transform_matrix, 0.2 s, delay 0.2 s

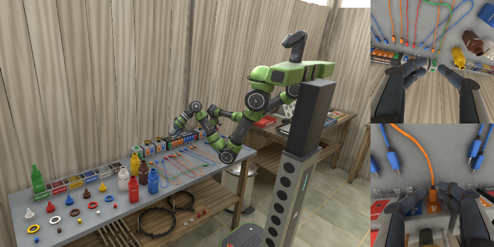R 703 -150 46, 6 14 -99, -8 99 14, 24, tips 0 -21 145, 12 19 147, -12 20 147. L 482 460 271, 42 12 -90, -20 98 3, 22, tips 0 20 145, 12 -19 147, -12 -19 147. Base. Camera -560 1295 902, 69 -62 -38, -65 -76 5
right matrix: -0.995 -0.082 0.058 0.703 -0.073 0.987 0.143 -0.150 -0.069 0.138 -0.988 0.046; gripper: 0.024; thumb: 0.000 -0.021 0.145; index: 0.012 0.019 0.147; middle: -0.012 0.020 0.147
left matrix: -0.884 -0.196 0.425 0.482 -0.162 0.980 0.116 0.460 -0.439 0.034 -0.898 0.271; gripper: 0.022; thumb: 0.000 0.020 0.145; index: 0.012 -0.019 0.147; middle: -0.012 -0.019 0.147
base: 0.000 0.000 0.000

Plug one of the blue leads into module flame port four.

right matrix: -0.995 -0.082 0.058 0.699 -0.073 0.987 0.143 -0.152 -0.069 0.138 -0.988 0.059; gripper: 0.023; thumb: 0.000 -0.020 0.145; index: 0.012 0.020 0.147; middle: -0.012 0.019 0.147
left matrix: -0.884 -0.196 0.425 0.482 -0.161 0.980 0.117 0.460 -0.440 0.035 -0.898 0.271
